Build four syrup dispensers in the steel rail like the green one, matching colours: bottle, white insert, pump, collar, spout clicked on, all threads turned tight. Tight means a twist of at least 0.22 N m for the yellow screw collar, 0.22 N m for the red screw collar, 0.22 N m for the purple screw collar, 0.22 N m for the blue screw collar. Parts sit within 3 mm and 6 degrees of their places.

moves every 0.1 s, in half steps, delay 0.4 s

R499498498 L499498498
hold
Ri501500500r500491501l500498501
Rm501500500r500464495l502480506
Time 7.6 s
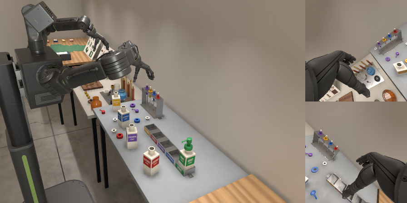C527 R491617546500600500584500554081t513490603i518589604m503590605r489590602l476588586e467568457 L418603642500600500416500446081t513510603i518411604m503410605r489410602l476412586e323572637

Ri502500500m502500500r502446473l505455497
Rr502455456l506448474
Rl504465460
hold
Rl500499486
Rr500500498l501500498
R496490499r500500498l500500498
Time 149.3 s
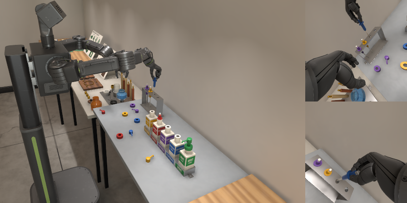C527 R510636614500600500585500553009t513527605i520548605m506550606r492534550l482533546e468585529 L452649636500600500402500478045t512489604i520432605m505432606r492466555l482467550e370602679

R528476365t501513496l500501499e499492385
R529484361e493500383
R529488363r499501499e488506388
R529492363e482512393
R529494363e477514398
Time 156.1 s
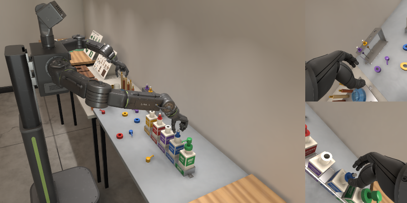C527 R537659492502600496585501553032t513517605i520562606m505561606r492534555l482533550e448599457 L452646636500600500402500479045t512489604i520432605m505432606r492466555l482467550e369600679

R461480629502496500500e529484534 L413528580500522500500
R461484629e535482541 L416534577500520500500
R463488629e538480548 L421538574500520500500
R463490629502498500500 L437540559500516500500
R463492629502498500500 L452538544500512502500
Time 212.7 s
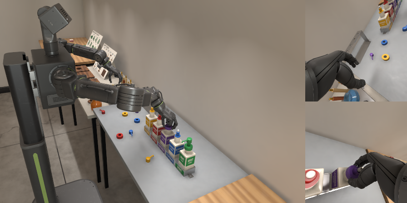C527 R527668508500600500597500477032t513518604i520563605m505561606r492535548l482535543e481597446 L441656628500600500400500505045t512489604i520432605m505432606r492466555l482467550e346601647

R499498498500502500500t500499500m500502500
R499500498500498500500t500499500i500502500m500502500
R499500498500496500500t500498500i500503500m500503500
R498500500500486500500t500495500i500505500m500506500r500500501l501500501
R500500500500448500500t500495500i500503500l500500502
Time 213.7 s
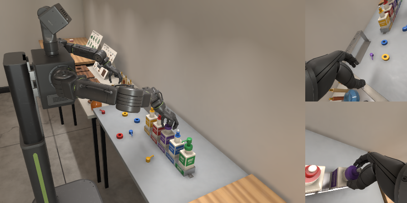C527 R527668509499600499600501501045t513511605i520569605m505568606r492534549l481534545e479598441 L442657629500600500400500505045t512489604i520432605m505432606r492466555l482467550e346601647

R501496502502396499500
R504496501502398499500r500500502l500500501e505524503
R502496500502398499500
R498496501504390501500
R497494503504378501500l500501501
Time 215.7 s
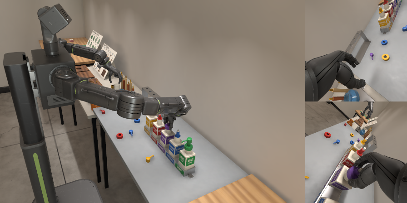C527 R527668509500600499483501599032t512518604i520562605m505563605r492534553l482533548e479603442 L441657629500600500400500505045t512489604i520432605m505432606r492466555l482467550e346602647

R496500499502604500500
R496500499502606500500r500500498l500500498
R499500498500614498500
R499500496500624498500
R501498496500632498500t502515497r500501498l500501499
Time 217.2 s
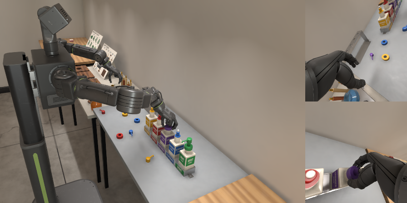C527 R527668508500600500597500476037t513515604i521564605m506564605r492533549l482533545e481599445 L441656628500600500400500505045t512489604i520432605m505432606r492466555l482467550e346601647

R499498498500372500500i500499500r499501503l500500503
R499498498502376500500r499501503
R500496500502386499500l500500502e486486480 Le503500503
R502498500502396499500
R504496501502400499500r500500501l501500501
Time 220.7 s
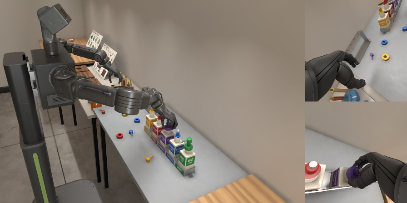C527 R527669508500600501598501480032t512517604i520562605m505561605r492534548l482534544e480599444 L442657629500600500400500505045t512489604i520432605m505432606r492466555l482467550e346601647

hold
R498500500500502500500t500508499i499496499m500496499
Rt500501500i500500501m500500501
Rt500499500i500501500m500501500
R499500498500498500500t500499500i500502500m500502500
R499500498500496500500t500498500i500502499m500502499
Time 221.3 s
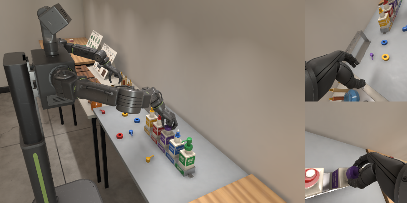C527 R527669508500600500597500477032t513517604i520562605m505561605r492535547l482535543e481599445 L441657629500600500400500505045t512489604i520432605m505432606r492466555l482467550e346601647

R499498498500488500500t500497500i500503500m500503500
R499498498500454500500t500495500i500504500m500505500r500499503l500500501e487494470
R500498500500414500500t500496500l500498505 Le504504499
R500500500500382500500r500498504
R500498500502372499500r500500505l500499502e466490445 Le502508500
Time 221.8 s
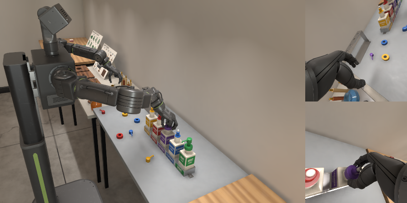C527 R527669508499600500598501478038t512514605i520565605m505564605r492535547l482535543e481599445 L441656629500600500400500505045t512489604i520432605m505432606r492466555l482467550e346601647

R500498500502378499500r500500504l501500501
R500496500502388499500l501500501
R502496500502396499500r500500502l501499502
R502496500502398499500l500500501
R502494500504398499500l500500502
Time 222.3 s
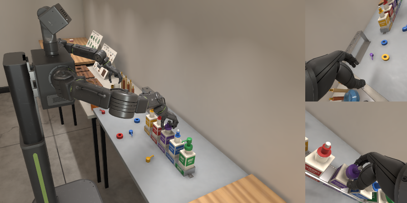C527 R527669508499600499585502552046t512510605i520568605m505568605r492534553l482533547e475597434 L441656628500600500400500505045t512489604i520432605m505432606r492466555l482467550e346602647

R500496502504390499500
R497496503504380501500
R495498505504372501500
R495498505502370500500t500502500m500498500
R495498505502400500500t500505500m500495500e537516585
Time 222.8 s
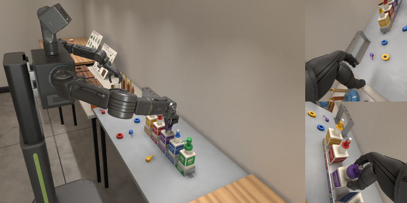C527 R527669508500600498525502597046t512510605i520569605m505568605r492534555l482533550e476599436 L441656628500600500400500505045t512489604i520432605m505432606r492466555l482467550e346602647

R495496503502442500500m500495500
Rt500505500m500495500
R497498497500498498500t500504500m500495500
Rt500504500m500494500
R499500498498508500500t500501500i500499500m500499500
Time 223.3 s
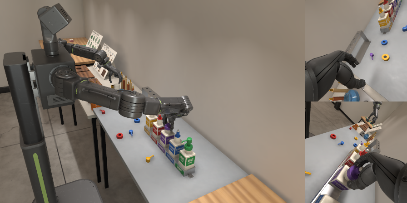C527 R527669509499600500448499586041t512513605i520568605m505565605r492534555l482533550e483605451 L442657629500600500400500505045t512489604i520432605m505432606r492466555l482467550e346602647

R500500498498540500500t501507499i500496500m500497499r500500499l500500499
R500500498498580500500t501513497i499493499m500494497r500500497l500500498
R499500496500614500500t502515497i499493499m500491497l501500498
R499498494500628498500t501513497l501500498e459470420
R499498496502624499500t501514497i500495499m500488497r500500498l501500498
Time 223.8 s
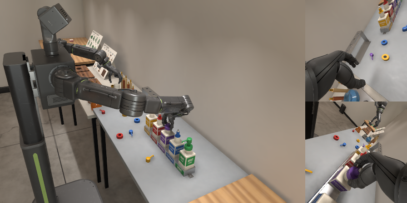C527 R527669509500600500452500588037t512516605i520567605m505563606r492534555l482533550e483605450 L441657629500600500400500505045t512489604i520432605m505432606r492466555l482467550e346602647

R499498498502614499500r500500498
R498500500502604499500r500500498l500500498
R496500499502600499500
R496498499502602499500m499489497r500500498l500500498
R497498497502608499500
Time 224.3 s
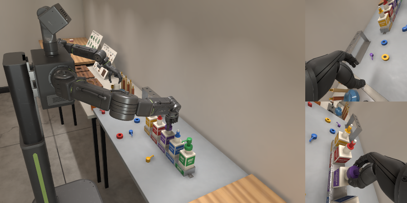C527 R527669508500600498536502593032t513518604i520563605m506563605r492534552l483533547e475599435 L441656628500600500400500505045t512489604i520432605m505432606r492466555l482467550e346602647

R499498498500618498500
R501498496500628498500r499501498l500501499e534504555
R500500498500632498500t501514497
R500498498500608498500t501507499i500498500m500495499r500500499
R499500498499568498500t501500500i500501500m500499500r501499501l500499501
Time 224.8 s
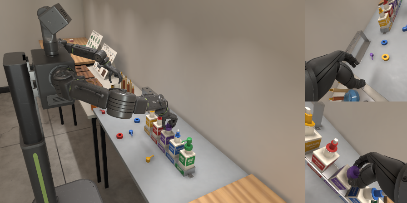C527 R527669508499600499591501542032t513518604i520563605m505563605r492533549l483533545e475598435 L441656628500600500400500505045t512489604i520432605m505432606r492466555l482467550e346602647

Rt501499500m500501500
R497500497498506500500t501498500i500502500m500502500r500500501
Rt500498500i500502500m500503500
R498498500500494500500t500497500i500503500m500504500
R500498500500468500500t500496500m500504500
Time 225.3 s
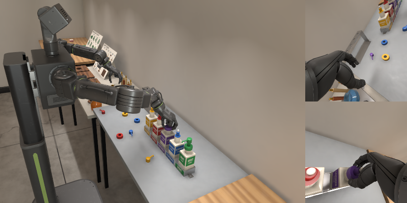C527 R527669508500600500597500476035t513516604i521564605m506563606r492533549l482533545e481599445 L442657629500600500400500505045t512489604i520432605m505432606r492466555l482467550e346602647

R500498500500428500500i500501500
R500500498500392500500t500497500r500500502l500500501e465494438 Le502502500
R499498498502374500500r500500503l500500502
R499498498502374500500i499501501l500500502
R498498500502384500500
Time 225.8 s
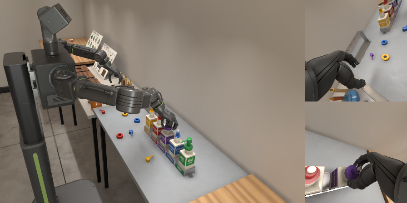C527 R527669508500600500600500492043t513512605i521567605m506568606r492534549l482533545e479599442 L442657629500600500400500505045t512489604i520432605m505432606r492466555l482467550e346602647

R502498500502394499500r500500502l500500501
R504496501502398499500i500499500l501500501
R502496500502400499500l501500501
R500496502502394499500r500500502l500500501
R497496503504384499500l500500501
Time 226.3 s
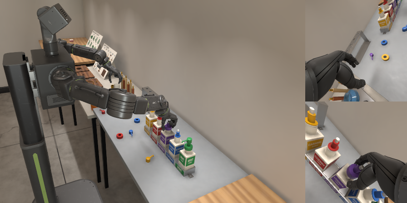C527 R527670508499600498569502572046t513511605i520569606m506569606r492533552l482533547e474597434 L441656628500600500400500505045t512489604i520432605m505432606r492466555l482467550e346602647

R497496505504374501500l500500501
R495498505504368501500l500500501e545530589
R495498505504388501500
R495498503502428500500l500500501
R496496499
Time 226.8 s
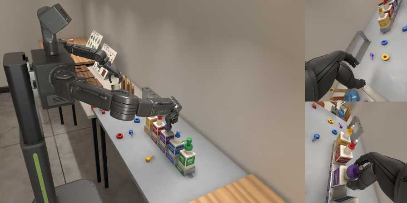C527 R527669509500600499496501600045t513511605i520568606m506569606r492533555l482532549e478602440 L441656628500600500400500505045t512489604i520432605m505432606r492466555l482467550e346602647

hold
hold
hold
R501500502
R501498506t500503500i500497500m500497500
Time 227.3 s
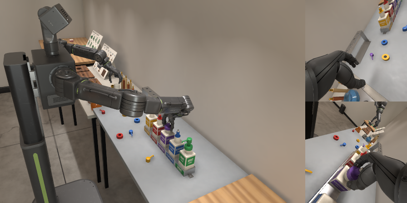C527 R527669509500600500448500585045t513511605i520568606m506569606r492533555l482532550e483605451 L441656629500600500400500505045t512489604i520432605m505432606r492466555l482467550e346602647

Rt500505500i500495500m500495500
Ri500495500m500495500
R498498500t500505500i500494500m500494500
Rt500499500i500494500m500494500
R498498500500502500500i500494500m500494500
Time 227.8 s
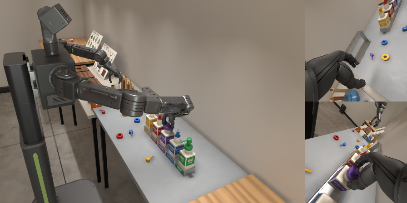C527 R527669510500600500448500585041t513513605i520566606m506566606r492533555l482532550e483605451 L442657629500600500400500505045t512489604i520432605m505432606r492466555l482467550e346602647

R498498500500508500500t500505499i500497499m500497499
R500500498500538500500t501520496i499494498m499494497r499501498l500501499
R501500496500572498500t502531492i498489497m499490496r500500497l501500498e475486441
R501500496500598498500t503531490i498486496m499487495
R499498496500606498500i498484496m500485495r500500498l501500498
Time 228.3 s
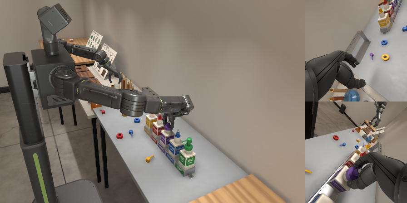C527 R527669510500600500449500586035t513512605i520559606m506560606r492533555l482532550e483605451 L441656629500600500400500505045t512489604i520432605m505432606r492466555l482467550e346602647

R499500496500610500500t506529490m500484494r500500498l500500498e470470444
R501500496500610500500r500500498
R499500498502606500500t508529490r500500498l500500498
R499500498502600499500
R499500498502574499500t512529490i497486496m498483494r500500498l500501498
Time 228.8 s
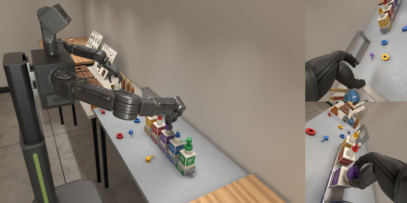C527 R527669509500600499511501599031t509517604i520559605m506561605r492534552l483533547e477601438 L441656628500600500400500505045t512489604i520432605m505432606r492466555l482467550e346602647

R500500498502542499500
Rt518529490m498482493r500501498l500501498
hold
Rt520530490l500501499
Rt517526493i497488497m498484495
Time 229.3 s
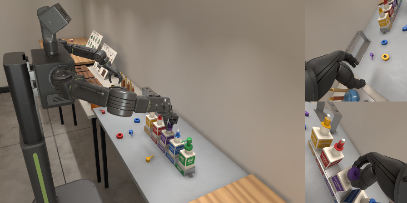C527 R527669510500600500567500575029t503518603i521558605m507562605r492533549l482534544e474596434 L441657629500600500400500505045t512489604i520432605m505432606r492466555l482467550e346602647

Rt508511499i498495499m499493499
R501500494500506500500t499500500i500501500m500501500l500499500
Rt499499500
R501500496t500499500i500502500m500502500
Rt501499500i500502500m500502500
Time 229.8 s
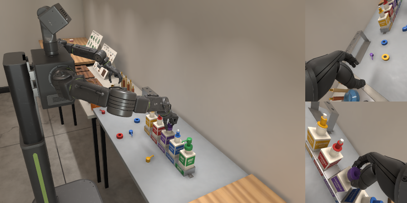C527 R527669510500600500567500574030t504518604i522558605m506562606r492534548l482535543e474596434 L441657629500600500400500505045t512489604i520432605m505432606r492466555l482467550e346602647

R498498500500500500500t501498500i500502500m500503500
R498478501t504492500i499509500m500507500r500500502l500500501
R495452505t506490501i499514500m499511500r499501504l501499504
R481430526t507492501i498513500m499508500r500499505l500500503
R463422553t506496501i498506500m499503500r500499503l500500503
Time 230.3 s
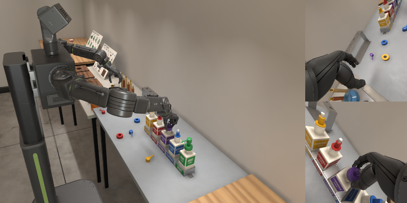C527 R528669509500600500569500572036t503515604i522561605m506565606r492534548l482534543e474596434 L442656628500600500400500505045t512489604i520432605m505432606r492466555l482467550e346602647

R446432580t504499500i499500500r500500502l500500501
R436446596498498500500r500500502l500500501
R429464607l500500501
R428478610r500500502l500500501
R427492610l500500501e539482585
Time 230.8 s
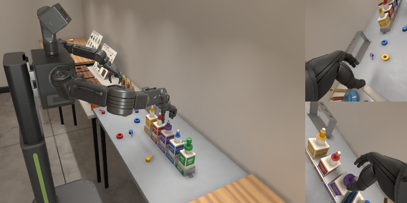C527 R523657517500600500569500572056t511505605i520574605m505574606r492534553l482533547e474593435 L441656628500600500400500505045t512489604i520432605m505432606r492466555l482467550e346602647

R427502610l501500502
R427510610
R427520608
R427530606502498500500
R430542603e520522614
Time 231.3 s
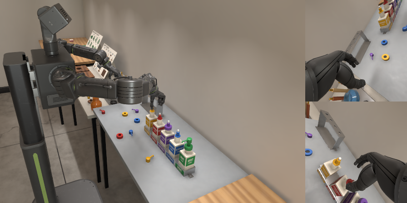C527 R508652540500600499568500573055t512506604i520573605m505573606r492534555l482533549e482589450 L441657629500600500400500505045t512489604i520432605m505432606r492466555l482467550e346602647

R434554597e514530614
R439566592e507540611
R444582581e500556603
R450596570e493570591
R462608555e487576579
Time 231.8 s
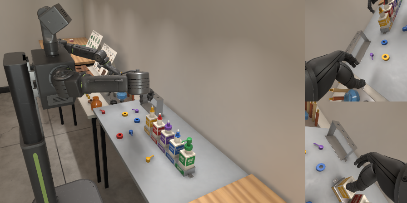C527 R493659563500600499568500574055t512506604i520573605m505573606r492534555l482533550e488592474 L441656629500600500400500505045t512489604i520432605m505432606r492466555l482467550e346602647

R472616539e484582560
R483610521e484574543
R492594508
R498562500
R500532498
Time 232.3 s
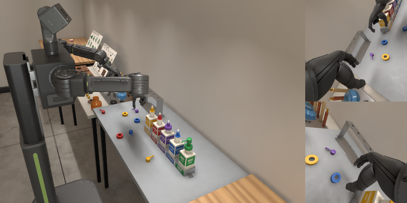C527 R483680579500600499568501574055t512506604i520573605m505573606r492534555l482533550e486606494 L441657629500600500400500505045t512489604i520432605m505432606r492466555l482467550e346602647

R499510496
hold
hold
R500514498
R500532498
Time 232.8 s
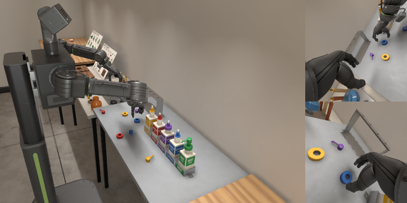C527 R482693580500600500568500574055t512506604i520573605m505573606r492534555l482533550e484615497 L441656629500600500400500505045t512489604i520432605m505432606r492466555l482467550e346602647

R500544498
R500544498t501503500i500498500m500497500
R500536498t501505500i500496500m500495500
R499528498t500505500i500495500m500495500
R499516498t500505500i500495500m500495500
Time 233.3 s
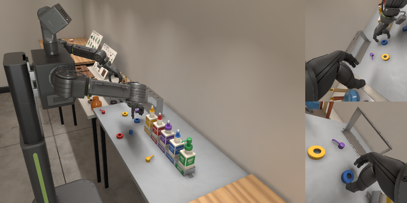C527 R482697580500600500568500574055t512506604i520573605m505573606r492534555l482533550e483618498 L441657629500600500400500505045t512489604i520432605m505432606r492466555l482467550e346602647

Rt500505500i500495500m500494500
Ri500495500m500494500
Rt500504500i500495500m500494500
Rt500504500i500495500m500494500
Rt500504500i500494500m500494500
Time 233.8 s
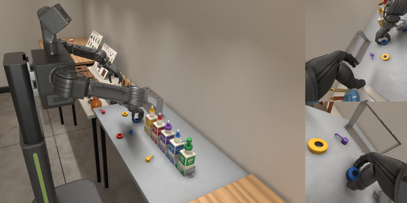C527 R483703580500600500568500574042t513512604i520567605m505566606r492534555l482533550e482622498 L441657629500600500400500505045t512489604i520432605m505432606r492466555l482467550e346602647

Rt500499500i500494500m500499499
Rt500502500i500498500m500497499
Rt500510499i499497499m500495498r500500499l500500499
R499494496t501514498i499497499r500500497l500500498
R498472491e508476494
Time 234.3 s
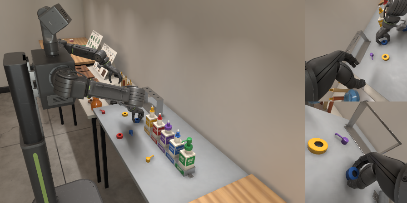C527 R482703580500600500568500574034t513513605i520560606m505560606r492534555l482533550e482622498 L441657629500600500400500505045t512489604i520432605m505432606r492466555l482467550e346602647

R498444483500498500500t501513498i499494499m500493499l500500498e516456485
R495420462500494500500m500493498r500500498l500500498
R492408437500490500500t501513498m500492498r500500498
R492408414500486500500t501515497i499493498r500500498l501500498
R494414398500486502500t501517496i499492498m500491497r500500498e519430394
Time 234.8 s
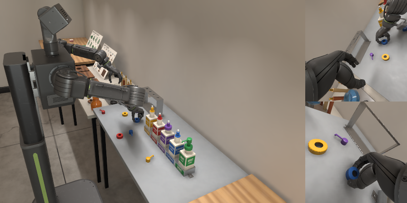C527 R482699579500600500567500574033t513515605i520561606m505560606r492534553l482533548e483619497 L441657629500600500400500505045t512489604i520432605m505432606r492466555l482467550e346602647

R497424390500484502500r500500498l500501498e509432383 Le506498501
R500430387500482502500r500500498l500500498e499436374
R507434384500480500500t501516497m499491497r500501498e486440369 Le504496501
R514438382500480502500l500501499e473442364
R522440382500480502500e459452361
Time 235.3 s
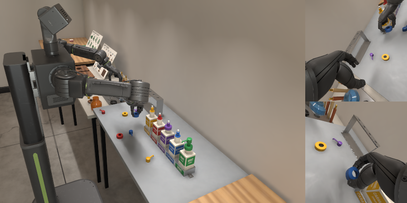C527 R481681562500600500561499580032t513515604i520560605m506560606r492534550l483533545e488605478 L441657629500600500400500505045t512489604i520432605m505432606r492466555l482467550e346602647

R530444382498480501500e446468358
R539446386498478500500r499501499l500501499e434488363
R547450388498476500500e426502371
R557450392500476500500e424512389
R566452396500476500500
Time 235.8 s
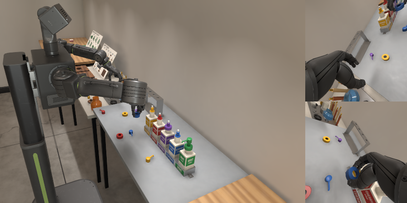C527 R485668538500600500548500588032t513515604i520560605m505559606r492535548l482535543e482594448 L441656629500600500400500505045t512489604i520432605m505432606r492466555l482467550e346602647

R577458401500476500500
R584460407500476500500
R593464413500478500500
R599468421500478500500
R605476428500478500500
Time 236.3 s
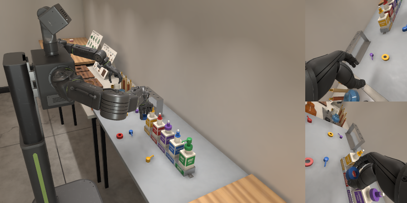C527 R497658515500600500532500595032t513515604i520560605m505559606r491536547l482535542e467595425 L441656628500600500400500505045t512489604i520432605m505432606r492466555l482467550e346602647

R608482433500478500500
R613492441500478500500e541488545
R611500448500480500500
R594516461499484498500
R568528475499488498500t500516497m500492498r500501500
